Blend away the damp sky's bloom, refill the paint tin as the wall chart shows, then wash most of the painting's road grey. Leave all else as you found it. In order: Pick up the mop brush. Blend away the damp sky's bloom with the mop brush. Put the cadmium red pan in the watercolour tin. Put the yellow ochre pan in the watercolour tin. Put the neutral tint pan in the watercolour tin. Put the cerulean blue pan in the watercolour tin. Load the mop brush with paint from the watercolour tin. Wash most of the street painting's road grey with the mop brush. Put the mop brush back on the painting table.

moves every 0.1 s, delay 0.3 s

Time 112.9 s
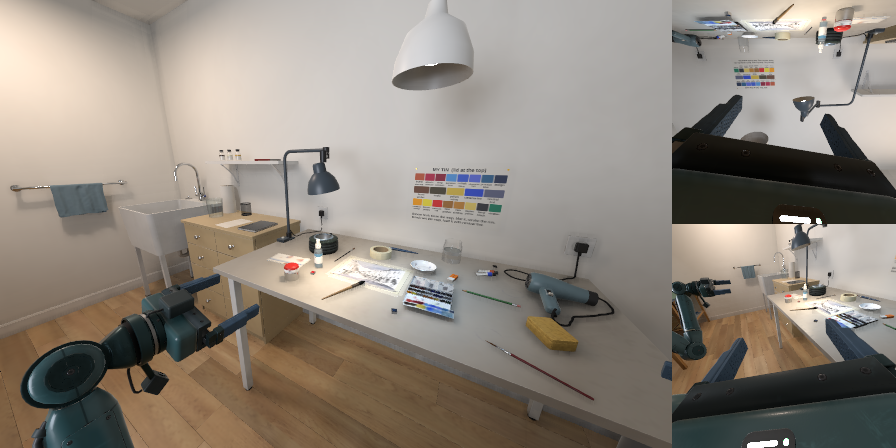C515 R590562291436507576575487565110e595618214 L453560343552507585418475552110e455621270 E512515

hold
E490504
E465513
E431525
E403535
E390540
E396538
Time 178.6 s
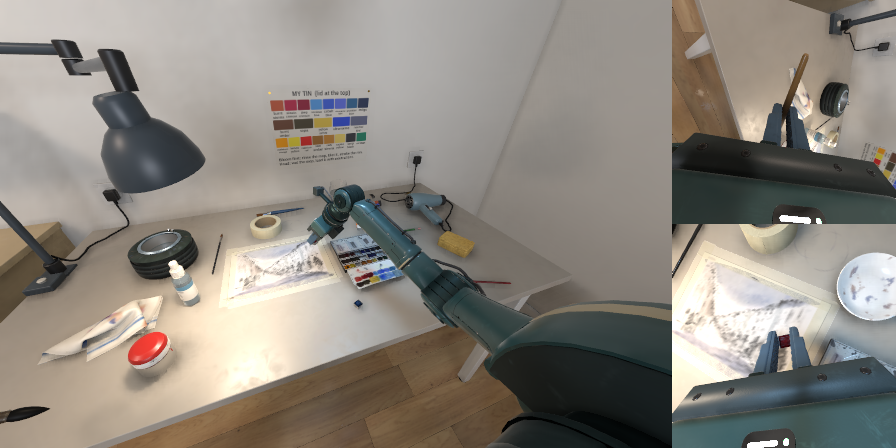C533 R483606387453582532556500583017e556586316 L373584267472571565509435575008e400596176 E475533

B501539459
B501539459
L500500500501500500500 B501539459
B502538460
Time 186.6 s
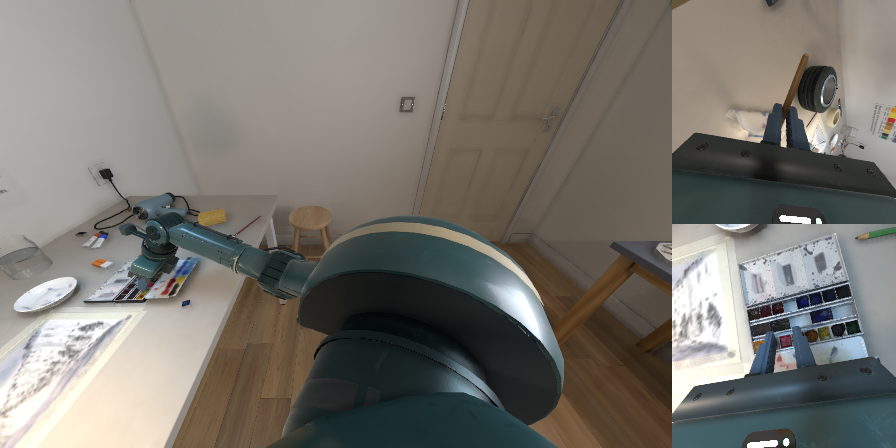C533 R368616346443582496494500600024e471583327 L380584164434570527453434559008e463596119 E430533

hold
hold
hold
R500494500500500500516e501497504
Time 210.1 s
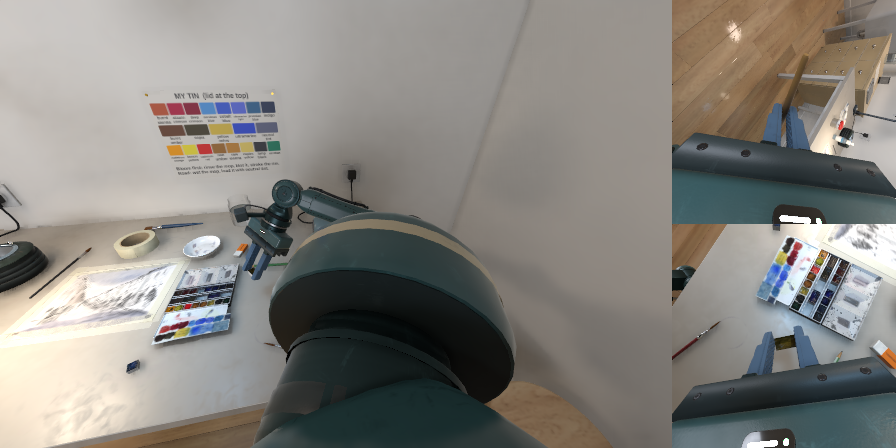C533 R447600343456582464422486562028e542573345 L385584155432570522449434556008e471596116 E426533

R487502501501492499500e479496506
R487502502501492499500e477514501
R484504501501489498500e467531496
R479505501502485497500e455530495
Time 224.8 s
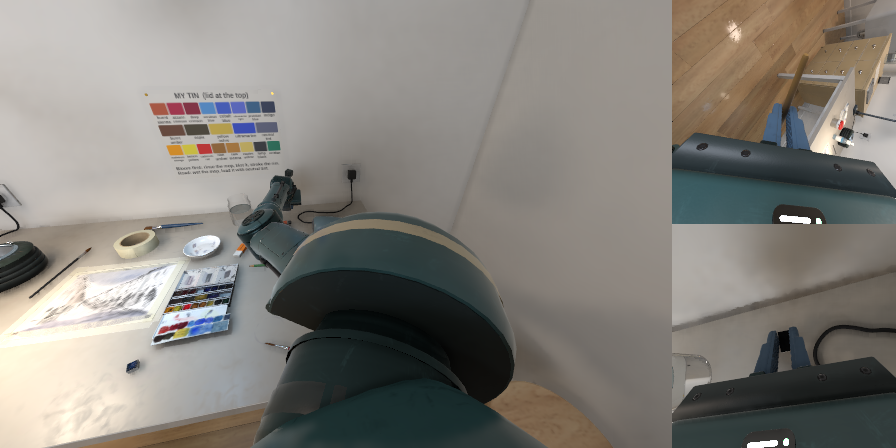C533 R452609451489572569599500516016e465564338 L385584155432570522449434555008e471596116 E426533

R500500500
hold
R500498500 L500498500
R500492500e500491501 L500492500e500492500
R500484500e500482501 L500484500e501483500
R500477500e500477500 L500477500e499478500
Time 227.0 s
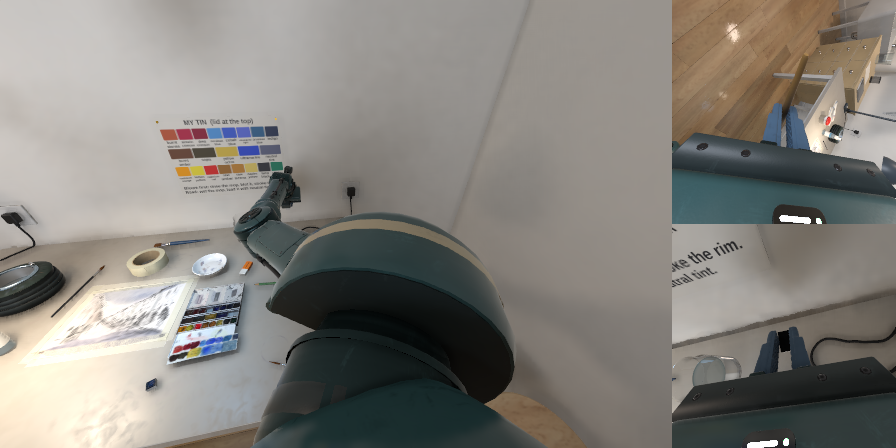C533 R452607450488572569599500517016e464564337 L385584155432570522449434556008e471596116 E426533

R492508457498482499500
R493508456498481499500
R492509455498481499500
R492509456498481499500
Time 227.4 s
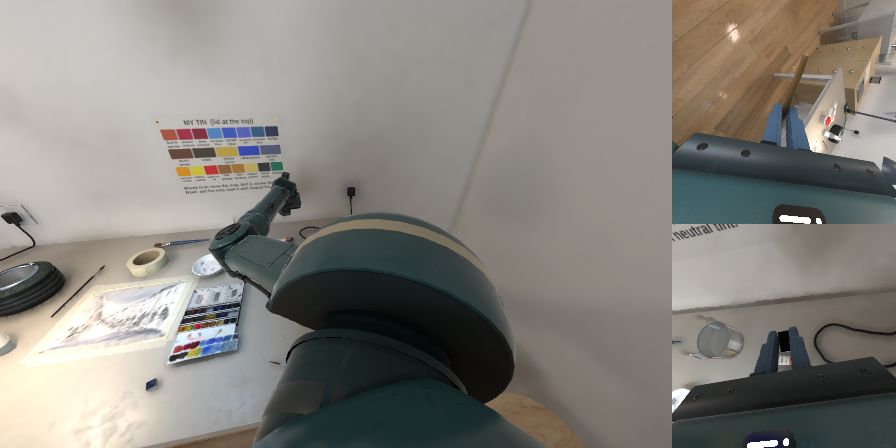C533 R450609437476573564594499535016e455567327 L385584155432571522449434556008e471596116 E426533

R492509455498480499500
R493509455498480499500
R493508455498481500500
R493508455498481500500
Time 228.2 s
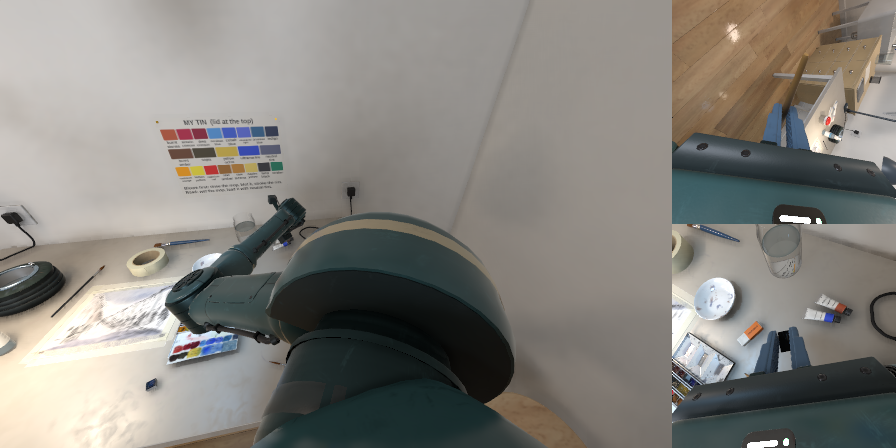C533 R443616399448576539560500580016e447576306 L385584155432570522449434556008e471596116 E426533

R495508458500480502500
R495507458500481502500
R495506459500481502500
R495507458499481502500
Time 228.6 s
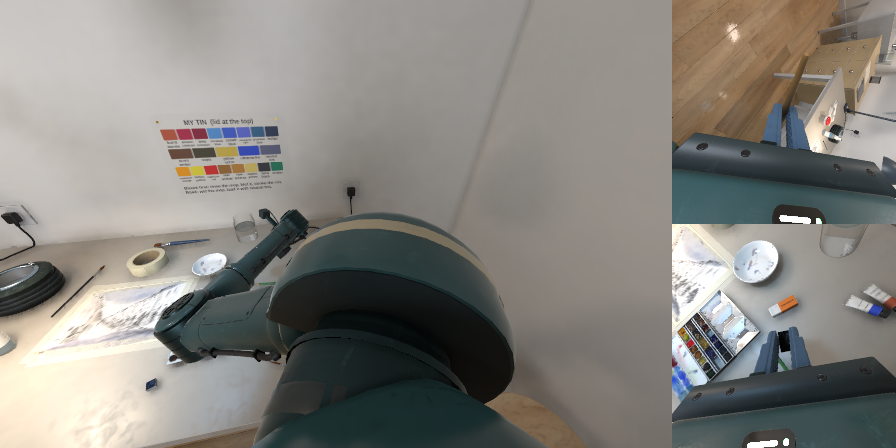C533 R440620380439576523535500594016e447581297 L385584155432570522449434556008e471596116 E426533

R495507459499481502500
R496507461500482502500
R497505465500484502500
R498504475500489501500
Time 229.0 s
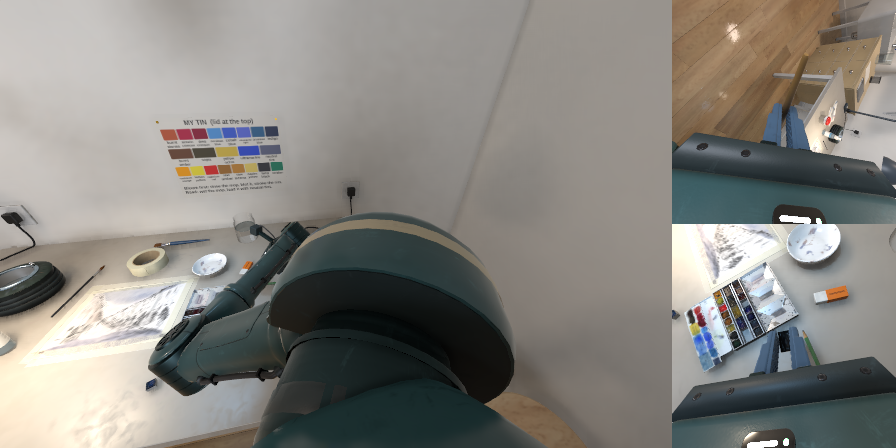C533 R438623362433574504507500600016e448585289 L385584155432570522449434556008e471596116 E426533

R498503485500493501500
R499502493
R500500498
hold
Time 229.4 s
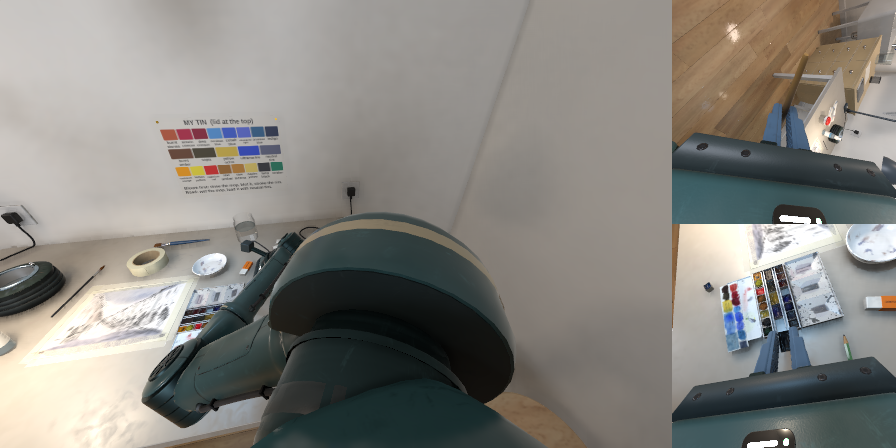C533 R437625347432572489484500599016e450588282 L385584155432570522449434555008e471596116 E426533

hold
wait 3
R495503500498500501500
R490507499495499502500
R484511498492499503500
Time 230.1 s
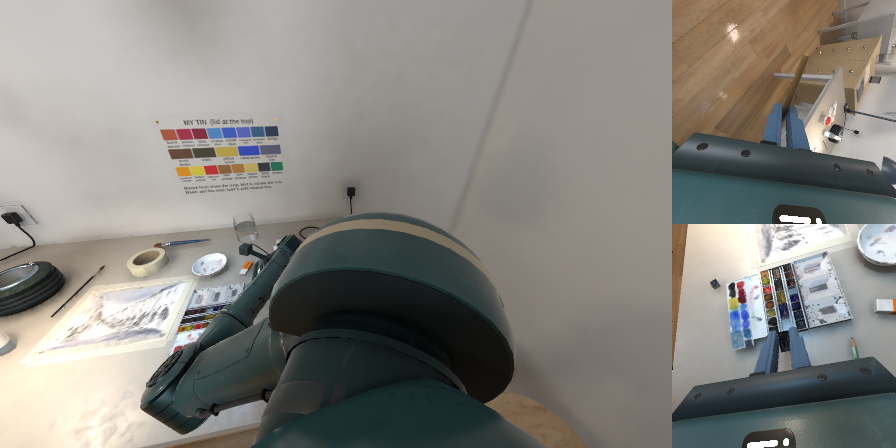C533 R436625345432572487482500598016e450589281 L385584155432570522449434556008e471596116 E426533

R480513498490500503500
R482512498492500503500
R488509499494499502500
R494506500497500501500
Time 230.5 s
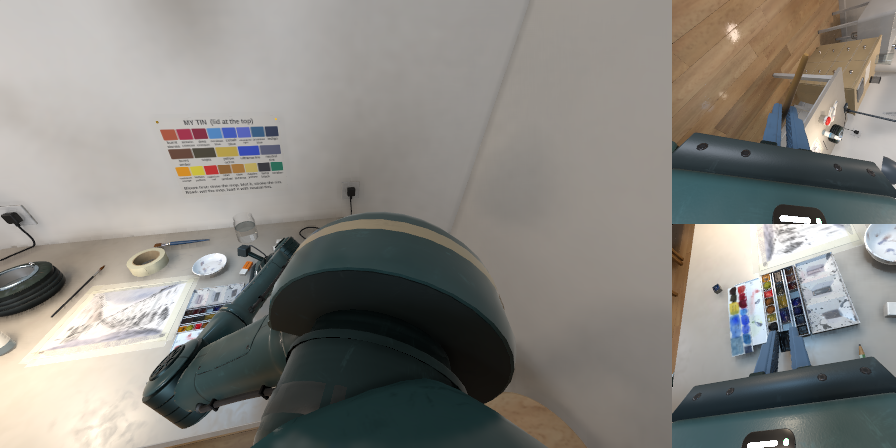C533 R432628345430569481480507598016e450588283 L385584155432570522449434556008e471596116 E426533

R498505500
R500504499
R501503500
R501501501
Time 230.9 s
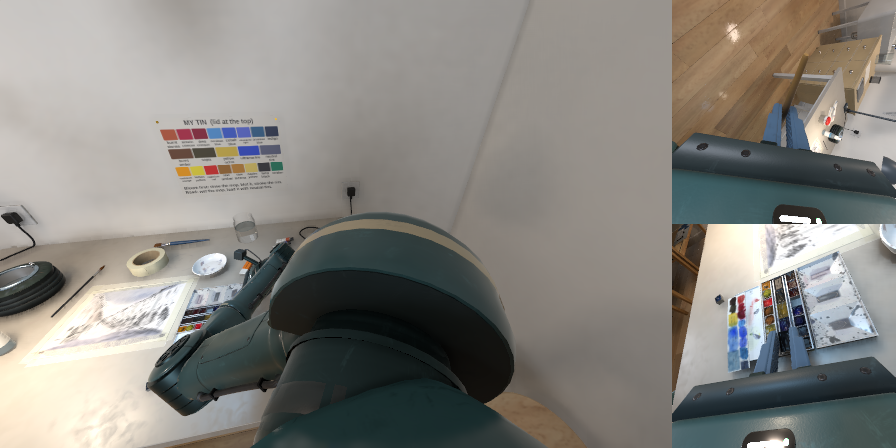C533 R427632345428564475480515597016e450588286 L385584155432570522449434556008e471596116 E426533

R502501502
R502501502
hold
R501501501505500498500
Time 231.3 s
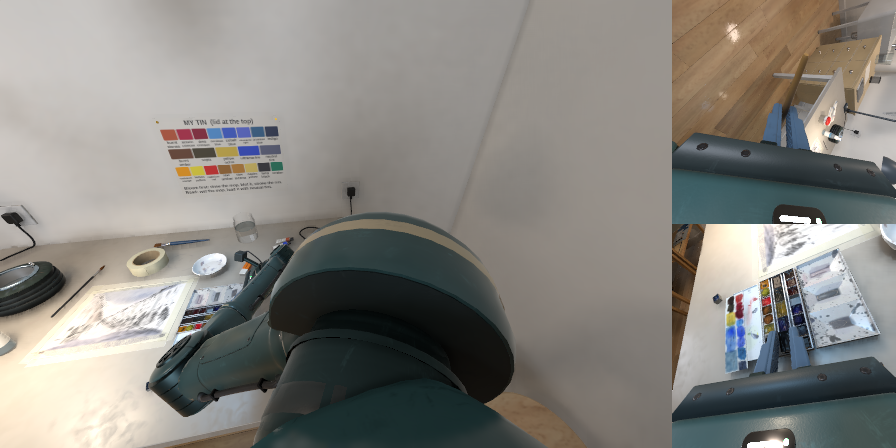C533 R427634345428564475480515597016e450588286 L385584155432570522449434555008e471596116 E426533

R500502500509500497500
R500503499511500496500
R500504499510500496500
R500502499506500497500
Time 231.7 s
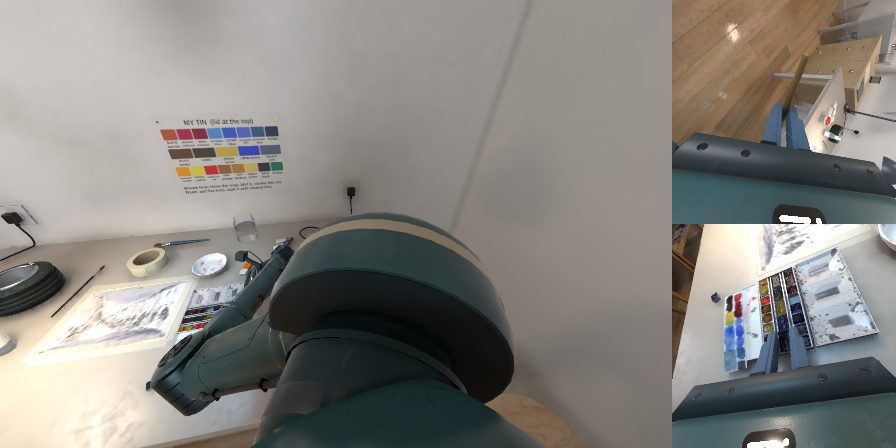C533 R427634345428566477480513597016e450588285 L385584155432570522449434556008e471596116 E426533

R500501500502500499500
R500500500
hold
hold
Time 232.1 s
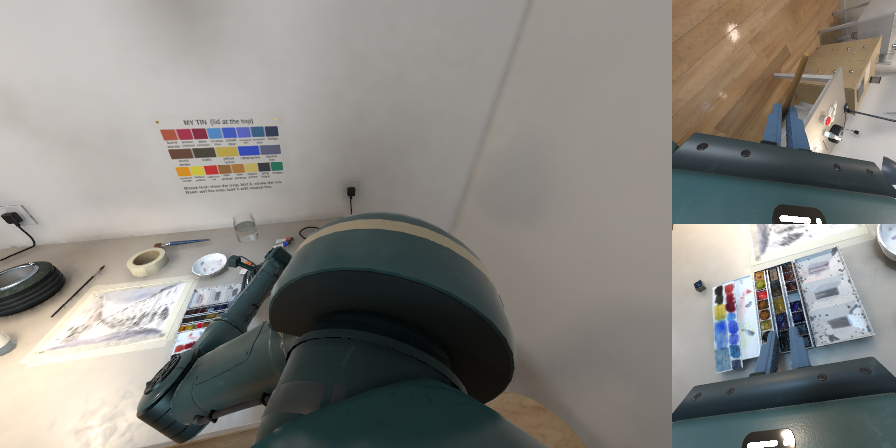C533 R427635345432572486480500598016e450589279 L385584155432570522449434555008e471596116 E426533

hold
hold
R499500500500500500510
R499500500500500500507
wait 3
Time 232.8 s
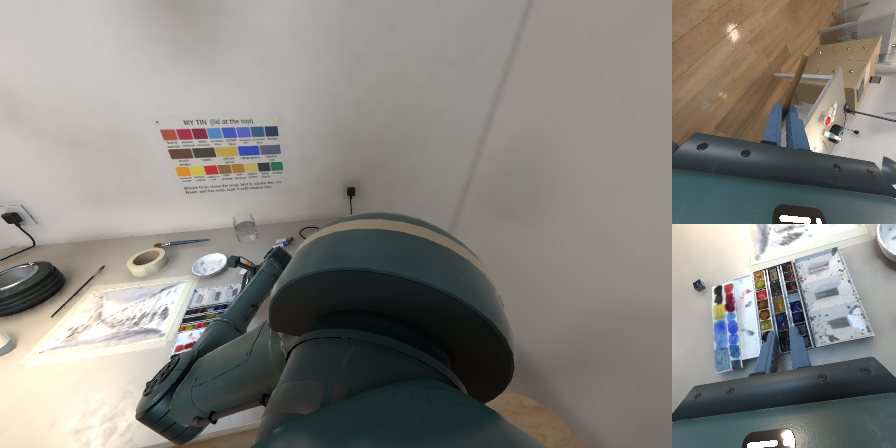C533 R427635345432572486480500598021e450589279 L385584155432570522449434556008e471596116 E426533

hold
E509500
E532500
E565500
E596500
E616500
E619500
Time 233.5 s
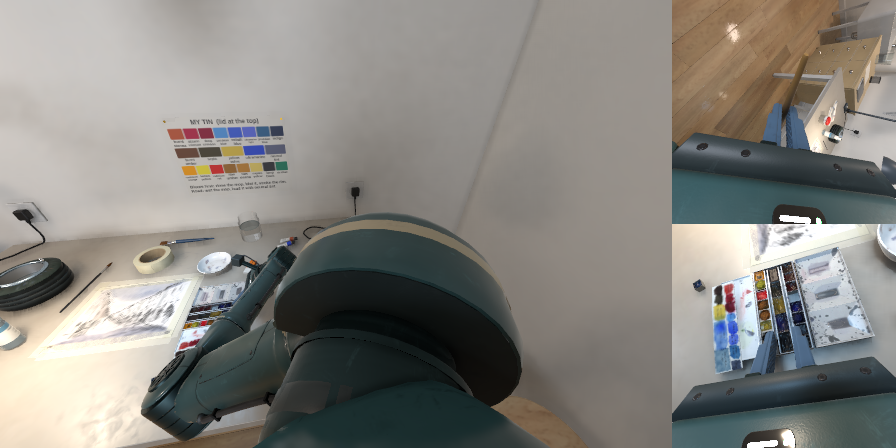C533 R432635348432572489484500599023e453589281 L382584160433570524451434557008e467596118 E428533

E605500
E575500
hold
hold
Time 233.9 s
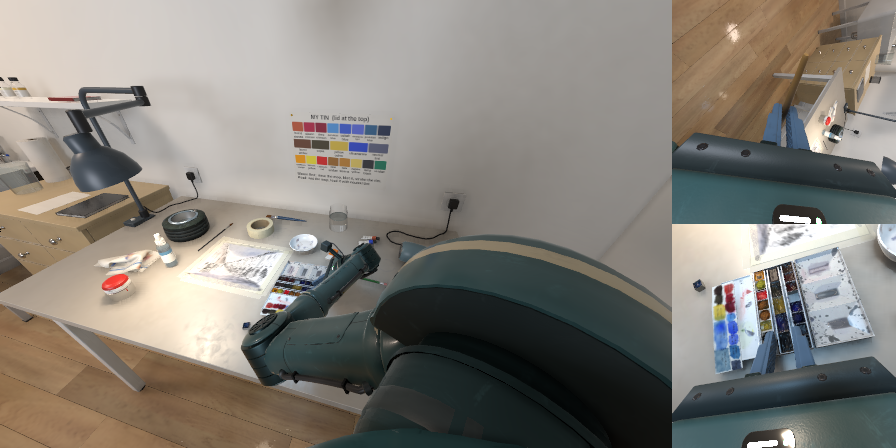C533 R492635366433572520528500596023e482589296 L366584218450570551481434573008e424596143 E454533

hold
hold
hold
hold
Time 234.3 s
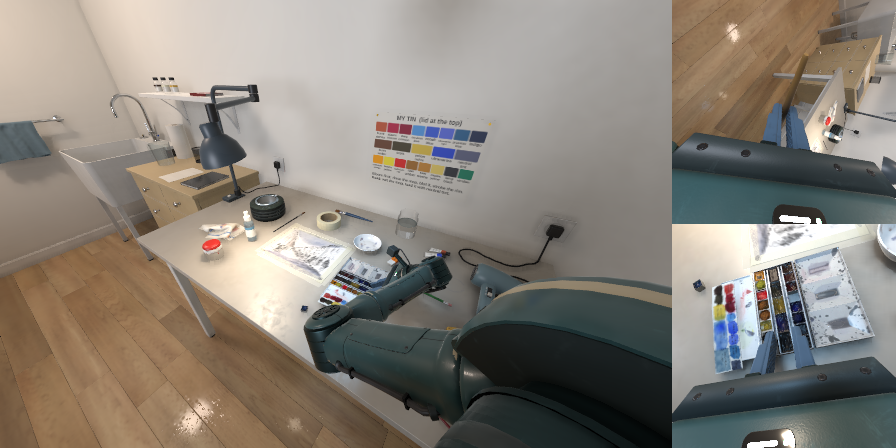C533 R529635363441572536552500586023e501589299 L369584253465570562500434575008e406596165 E468533

hold
R501500500e503506496
Re509519487
Re516528480
R501500500e520530478
Re523528478
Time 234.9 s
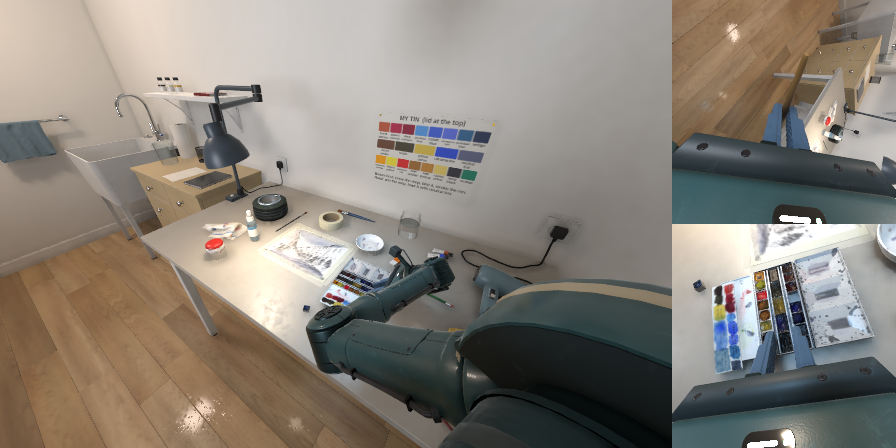C533 R529635363441572536552500585023e502590298 L369584253465570562501434575008e406596166 E469533

Re526527478
R501500501e530525479
Re532523480
R501499500e535521480
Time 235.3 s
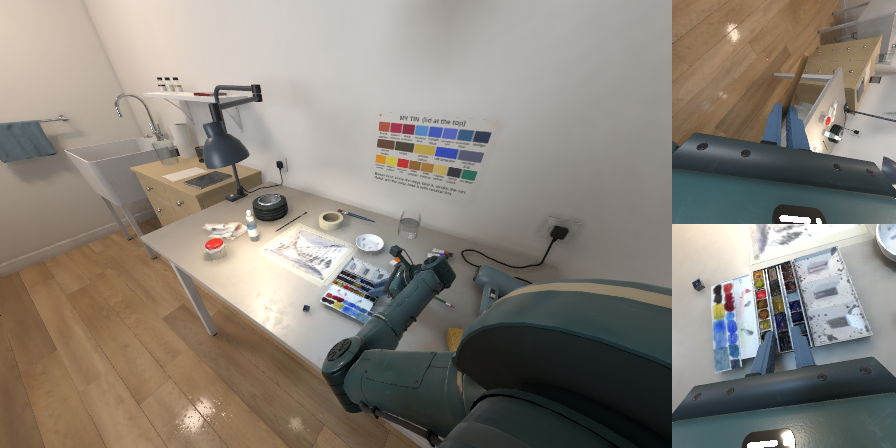C533 R530635363441572536552500585023e510602289 L369584253465571562501434575008e406596166 E469533

Re538518481
R500499500501500500500e540515483
Re543512484
R501499501e546509487
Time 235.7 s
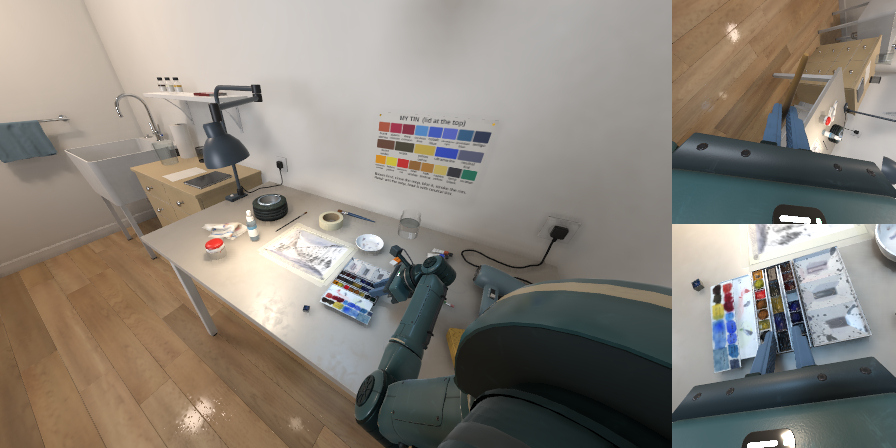C533 R530635363441572536552500585023e524612281 L369584253465570562501434575008e406596166 E469533

R501499501e548505489
Re549501491
R500499500500500501509e550497493
R500496500e538495497
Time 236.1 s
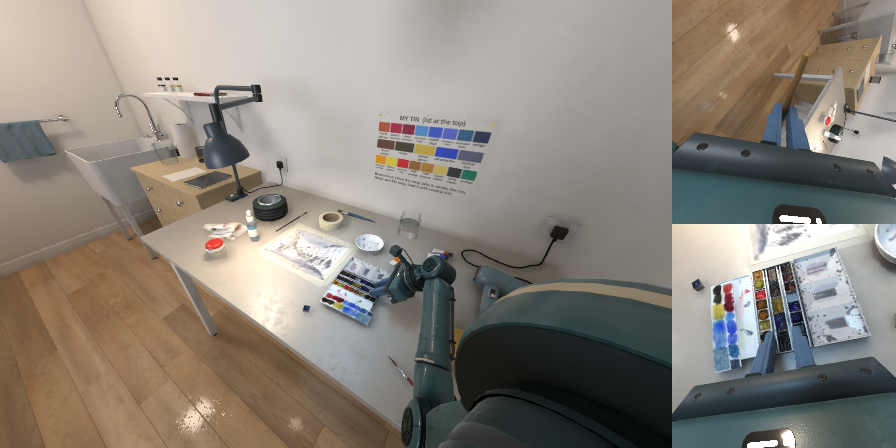C533 R529635363441572536552500585023e543617274 L369584253465570562501434575008e406596166 E469533

R500491500e518497501
R499484500
R497479499500499499500
R490482496499499497500
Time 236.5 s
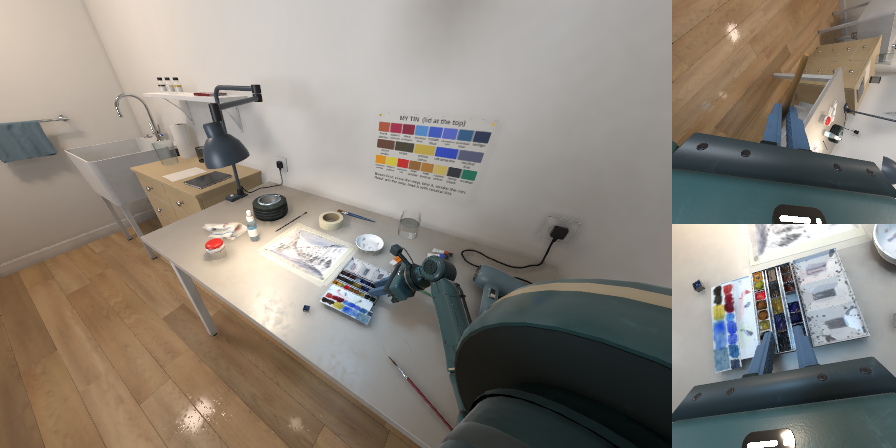C533 R529635363441572536552501585032e562617271 L369584253465570562501434575008e406596166 E469533

R480492492497498496500
R469498487497496495500
R460500483499493496500
R455500482501492497500
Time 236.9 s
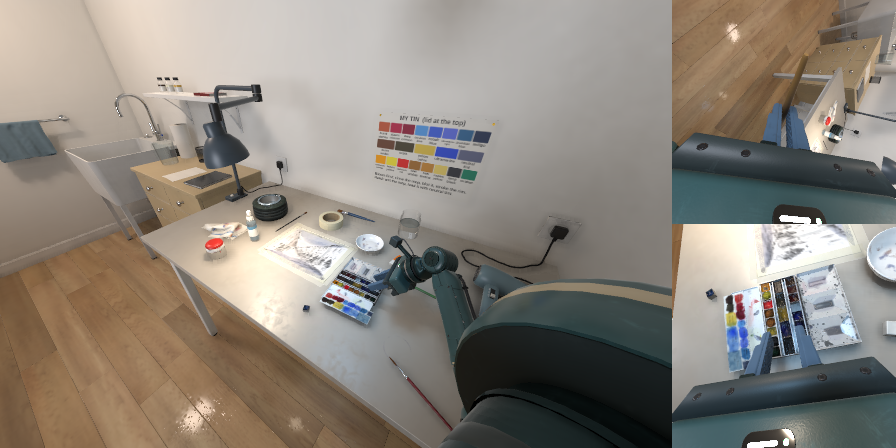C533 R527627362442573535552500586032e563616273 L369584253465570562501434575008e405596166 E469533

R453500481501492497500
R455500482501492497500
R460500484501493497500
R469500487500493498500
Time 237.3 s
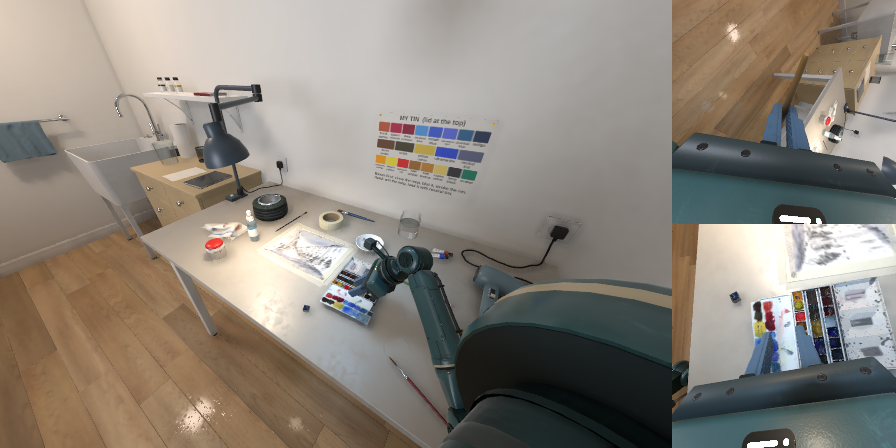C533 R511627355444577529544498590032e558617274 L369584253465570562501434575008e406596166 E469533

R479500491499492499500
R488500494498491499500e504496513
R494501496497489498500e510494518
R499500498497490499500
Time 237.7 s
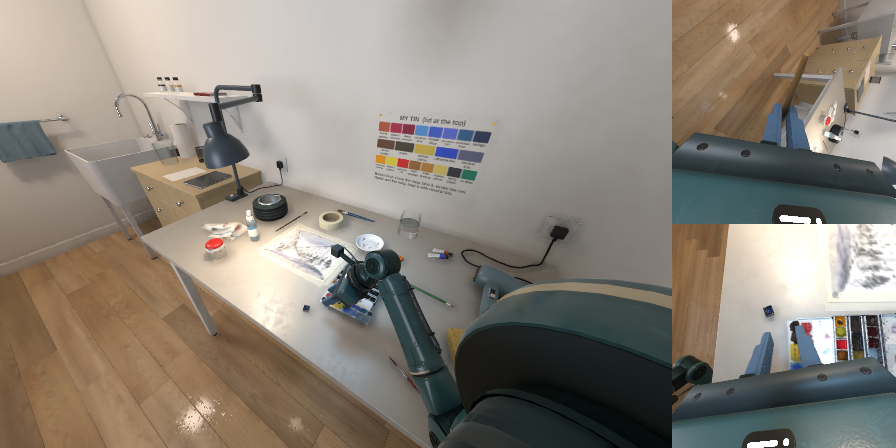C533 R494627348444580524534496594032e551618274 L369584253465570562501434575008e406596166 E469533

R500500498497493499500
hold
R500500500499499500500
hold
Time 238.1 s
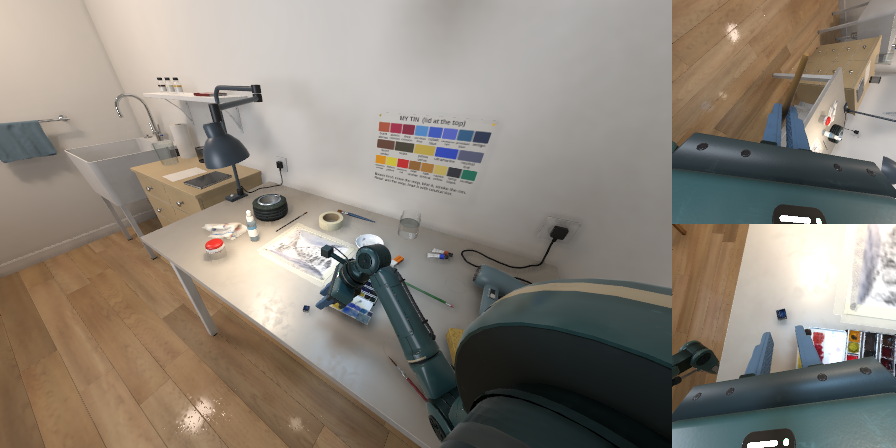C533 R490627346443582512519499598032e553616280 L369584253465570562501434575008e406597166 E469533

hold
hold
hold
hold
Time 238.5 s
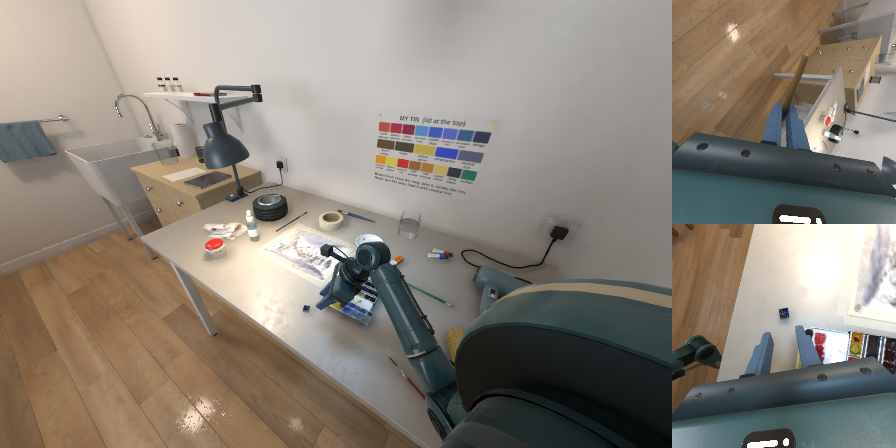C533 R490627346444582509517500599032e553615281 L369585253465570562501434575008e406597166 E469533

R496503501
R491506502
R483510503
R476514505501501500500
R476517505
R480517504500501500500
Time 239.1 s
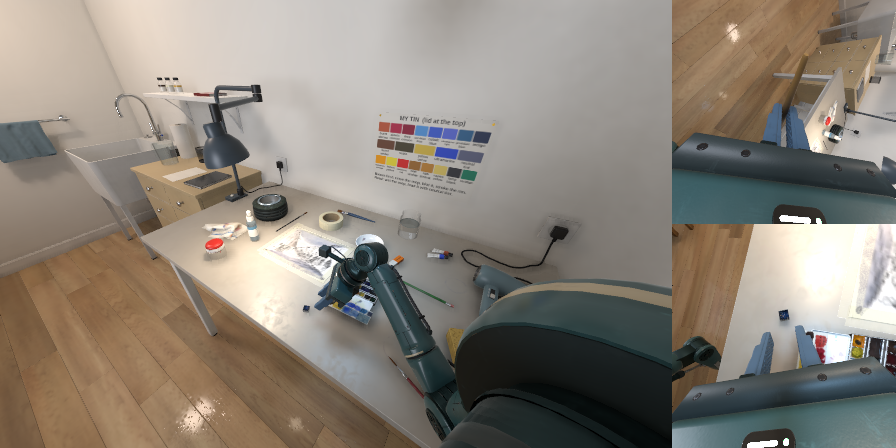C533 R489628347444582509517501599032e552615282 L369584253465570562501434575008e406597166 E469533

R487514503
R495510502
R499506500
hold
